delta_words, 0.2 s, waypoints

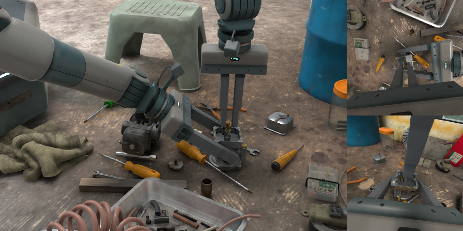R 127 546 824, 84 54 -1, -1 0 -100, 88. L 123 480 823, 1 100 0, -100 1 6, 13. Camera 590, 0 50 87, 100 -1 0

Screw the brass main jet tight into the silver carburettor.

R right 0 tipaway 0 close 8 L near 1 ccw 36
